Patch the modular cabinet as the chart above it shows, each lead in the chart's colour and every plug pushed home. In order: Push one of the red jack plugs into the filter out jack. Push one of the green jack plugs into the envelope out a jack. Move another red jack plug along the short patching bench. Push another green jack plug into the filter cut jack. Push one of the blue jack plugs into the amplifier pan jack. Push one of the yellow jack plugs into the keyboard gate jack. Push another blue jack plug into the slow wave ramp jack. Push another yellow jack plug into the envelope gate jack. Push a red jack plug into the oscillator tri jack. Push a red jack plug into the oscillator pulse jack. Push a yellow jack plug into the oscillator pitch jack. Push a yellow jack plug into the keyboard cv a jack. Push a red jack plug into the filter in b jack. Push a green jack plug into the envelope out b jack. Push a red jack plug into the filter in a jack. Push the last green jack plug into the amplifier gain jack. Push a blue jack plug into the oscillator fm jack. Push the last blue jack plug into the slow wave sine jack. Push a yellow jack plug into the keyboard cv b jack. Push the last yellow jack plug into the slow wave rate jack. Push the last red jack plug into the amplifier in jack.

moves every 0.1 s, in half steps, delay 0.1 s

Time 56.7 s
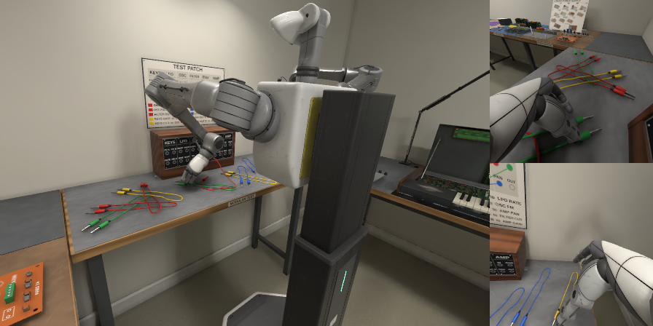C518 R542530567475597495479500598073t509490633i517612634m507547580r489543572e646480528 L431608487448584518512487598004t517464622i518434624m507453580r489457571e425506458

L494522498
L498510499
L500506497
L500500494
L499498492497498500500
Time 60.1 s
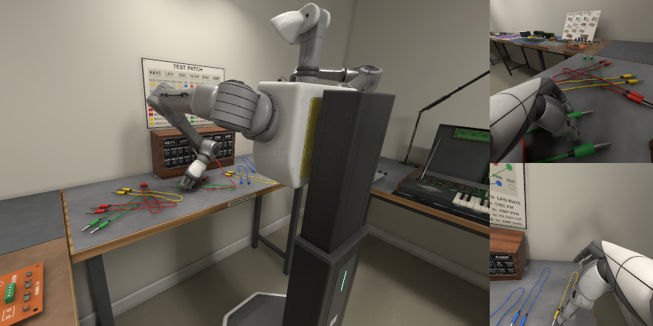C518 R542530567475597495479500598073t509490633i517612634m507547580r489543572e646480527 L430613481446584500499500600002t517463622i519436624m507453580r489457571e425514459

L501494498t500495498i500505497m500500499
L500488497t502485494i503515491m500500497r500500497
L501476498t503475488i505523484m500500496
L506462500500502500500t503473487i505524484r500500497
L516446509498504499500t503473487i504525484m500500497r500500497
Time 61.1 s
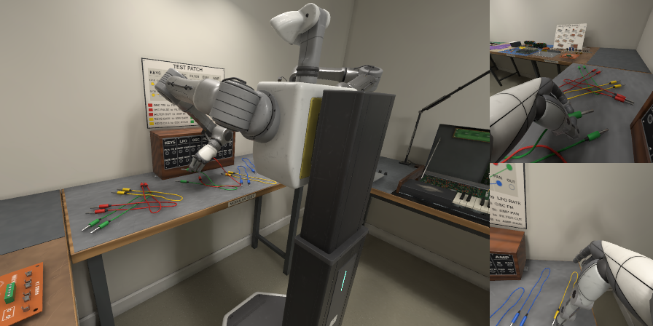C518 R542530567475597495479500598073t509490633i517612634m507547580r489543572e646480527 L443593491447585505517505598000t518461622i519439623m507453573r489456564e432502464

L583470569488550505500t503477489i505521487m500500497r500499497e618458566
L582478574488552505500t503477489m500500497
L576486580488552505500t503476488i505522486m500499498r500499499
L572494584490550505500t503473486i505524484m500499498r500498499
L564504591493544505500t503473486e584524531
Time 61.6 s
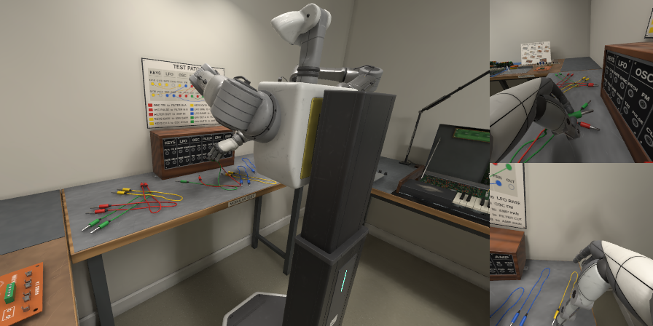C518 R542530567475597495479500598073t509490633i517612634m507547580r489543572e646480528 L464587511449584518558517580000t518461622i519439623m507452568r489454561e459495478

L556512594495538506500t503473486e560554523
L533520587496526505500t503473486e537572516
L512524574500514503500t503473486e522578511
L494522556t503473486e509562505
Re499500502 L485520535t503473486e500550500
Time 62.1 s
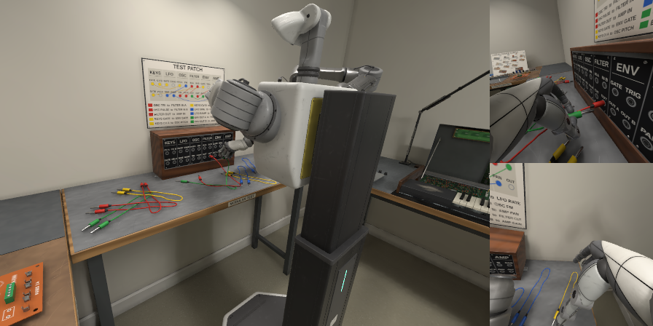C518 R542530568475597495479500598073t509490633i517612634m507547580r489543572e646480528 L475591534451584526574524563000t518461622i520439623m507452567r489453560e474508484

L484512518t503473486e494534498
L489506506t503473486e496524499
L494502500t503475487i504523486e494516498
Lt502480491i503518490m500499499r500500499e498508499
Lt502486494i502513494
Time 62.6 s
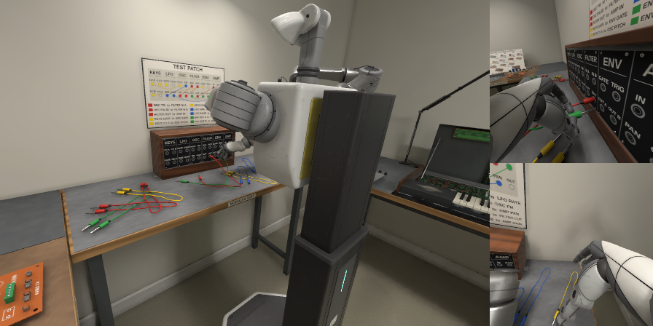C518 R542530567475597495479500598073t509490633i517612634m507547580r489543572e646480528 L472594538452583527574523563000t518461622i520439623m507452567r489453560e473516484

Lt501488495i501511495
Lt501488495
Lt502487495m500500501r500500501
Lt501486494i502512494
Lt502486494
Lt502485494i503513494
Lt502485493i503514493
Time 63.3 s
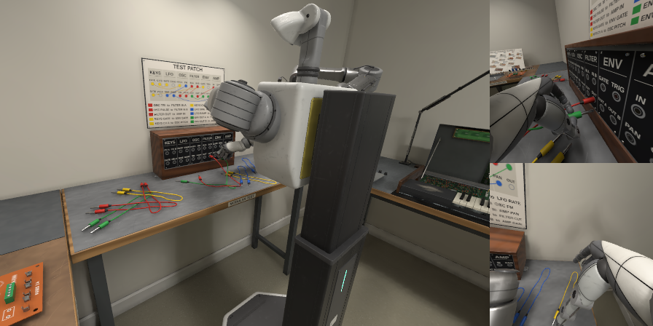C518 R542530567475597495479500598073t509490633i517612634m507547580r489543572e646480528 L472594538452583527574523563000t518461622i519438623m507451567r489453560e473516484

Lt502484493
Lt502484493
Lt502483493i501515492
Lt502483492i501516491
Lt502483492
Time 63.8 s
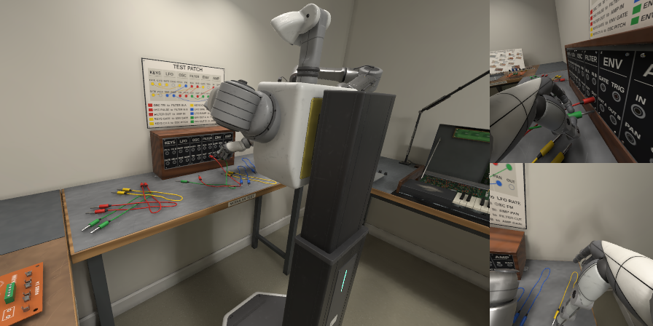C518 R542530567475597495479500598073t509490633i517612634m507547580r489543572e646480528 L472594538452583527574523563000t518461622i520438623m507451567r489453560e472516484

Lt502482492
Lt502482492
Lt502481491i502517490
Lt502481491
Lt503481491
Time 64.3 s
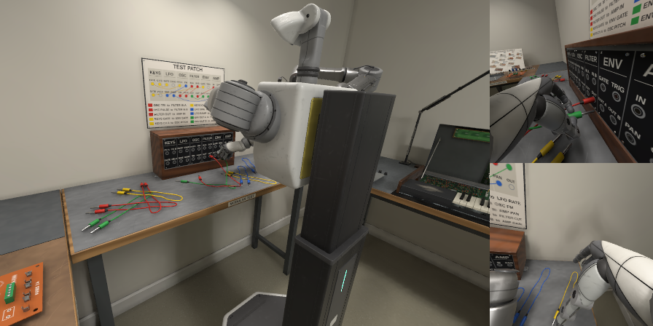C518 R542530567475597495479500598073t509490633i517612634m507547580r489543572e646480528 L472594538452583527574523563000t518461622i521438623m507451567r489453560e472516484

Lt503481491i501517491
Lt503480490i501518490
hold
Lt503479490
Lt503479490i502519489
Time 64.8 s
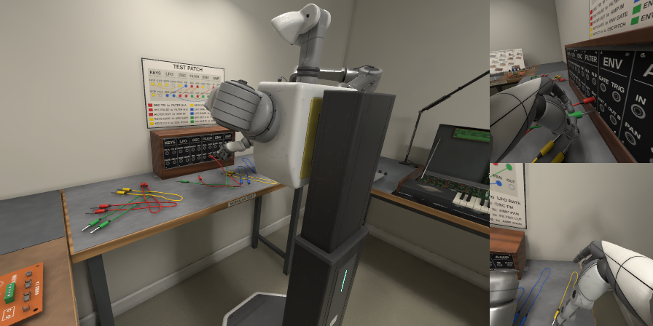C518 R542530567475597495479500598073t509490633i517612634m507547580r489543572e646480528 L472594538452583527574523563000t518461622i521438623m507451567r489453560e472516484

hold
hold
hold
hold
hold
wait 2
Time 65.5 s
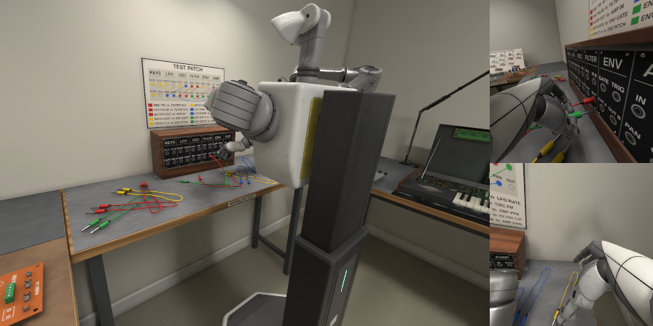C518 R542530567475597495479500598073t509490633i517612634m507547580r489543572e646480528 L472594538452583527574523563000t518461622i520438623m507451567r489453560e472516484

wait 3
L496498505500494500500
L491498511500490500500
L489498512500490500500e513524501
L489498509500494500500e504524498
L488498508e500522497
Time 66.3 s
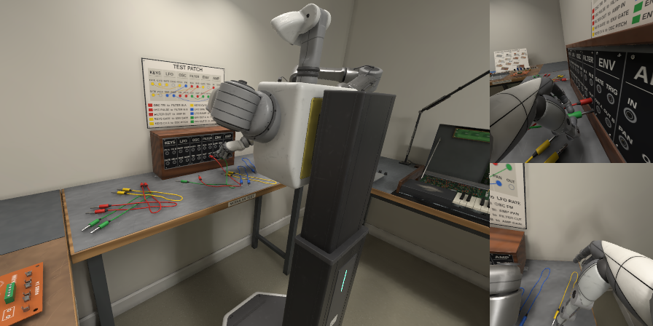C518 R542530567475597495479500598073t509490633i517612634m507547580r489543572e646480528 L471594541450583524571523567000t518461622i520438623m507451567r489453560e474518484

L489498506e500516497
L493496505e501514498
L495496503
L497498500
Lt505478489i503518490
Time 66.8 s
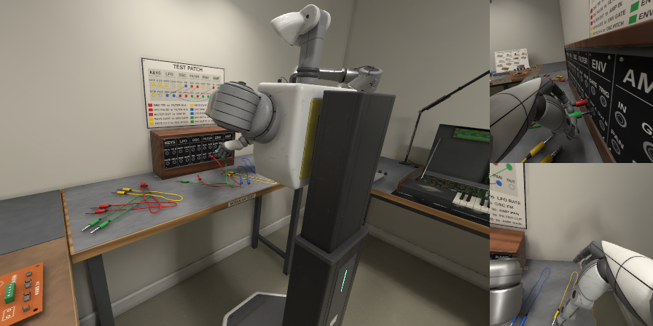C518 R542530567475597495479500598073t509490633i517612634m507547580r489543572e646480528 L468594543450583524570523567000t518461622i520438623m507451567r489453560e473522483

hold
hold
Lt505475487i504520488
Lt505473486i505523487
Lt505472485i505523486
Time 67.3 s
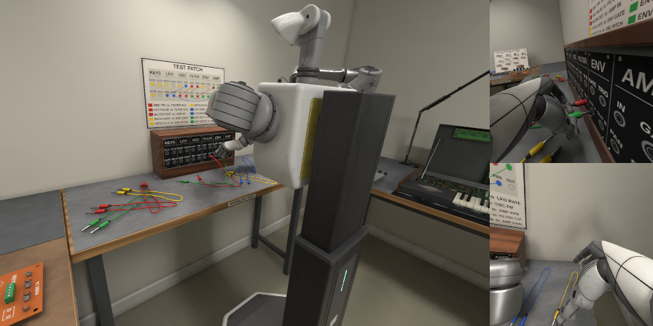C518 R542530567475597495479500598073t509490633i517612634m507547580r489543572e646480528 L468594543450583524570523567000t518461622i519438623m507451567r489453560e473522484

hold
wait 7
L493498502
L486498509t506468481i506527481
L483496514t506466480i506528480
L484496515t507465479i507530480
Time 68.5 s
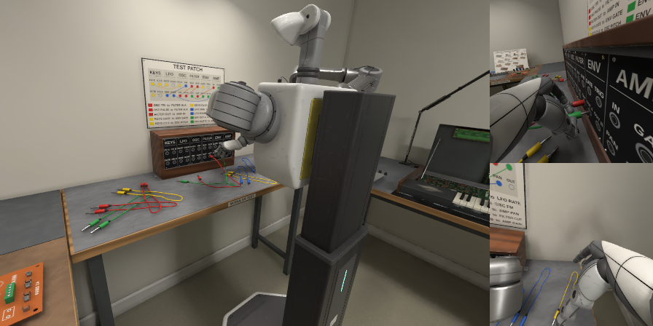C518 R542530567475597495479500598073t509490633i517612634m507547580r489543572e646480528 L467594545450583524570523567000t518461622i519439623m507451567r489453560e474522484

L480498520t507465479e513516498
L479498518t507465479e511522499
L476498519
L481500515t505466480i508531476
L486498509t505466480
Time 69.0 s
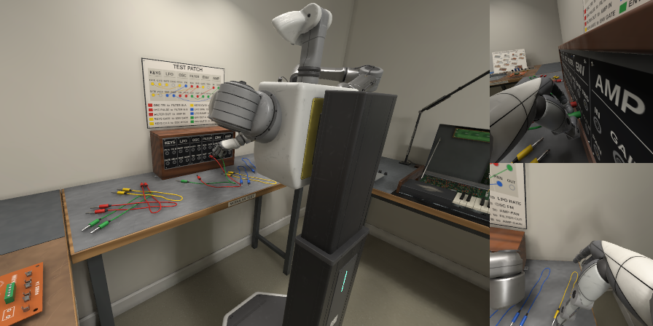C518 R542530567475597495479500598073t509490633i517612634m507547580r489543572e646480528 L464594549450584523570523567000t518460622i519438623m507451567r489453560e476525484

Lt505467480
Lt504467480
Lt504467480
Lt504467481
Lt504467481
Lt504467481
Lt504467481
Lt504467481
Lt504467481
Lt504467481
Lt504467481
Lt504467481
Lt504467481
Lt504467481
Lt504467481
Lt504467481
Lt504467481
Lt504467481
Lt504467481
Lt504467481
Lt504467481
Lt504467481
Lt504467481
Lt504467481
Lt504467481
Lt504467481
Lt504467481
Lt504467481
Lt504467481
Lt504467481
Lt504467481
Lt504467481
Lt504467481
Lt504467481
Lt504467481
Lt504467481
Lt504467481
Lt504467481
Lt504467481
Lt504467481
Lt504467481
Lt504467481
Lt504467481
Lt504467481
Lt504467481
Lt504467481
Lt504467481
Lt504467481
Lt504467481
Lt504467481
Lt504467481
Lt504467481
Lt504467481
Lt504467481
Lt504467481
Lt504467481
Lt504467481
Lt504467481
Lt504467481
Lt504467481
Lt504467481
Lt504467481
Lt504467481
Lt504467481
Rt500504501i499493502 L488498505t503474487i506525484
Rt501507501i499489502 L493498502t501491497i502510496
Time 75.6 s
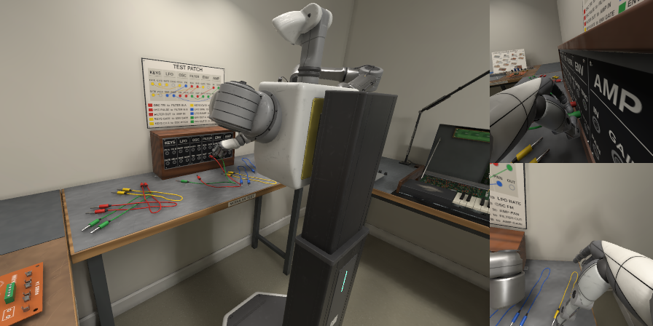C518 R542530567475597495479500598073t509490633i517612634m507547580r489543572e646480528 L464594549450583524571523567000t518460622i519438623m507451567r489453560e476525484

Rt502510500i500487501 L498498499500500500500t500501500i500499500
Rt502510500i500488500 L500498497
Rt502510500i500490497 L501498496t500501500i500499500
Rt502510497i500490493 L505492494t500501500i500499500
Rt502510494i500490491 L509482492t500502500i500498500
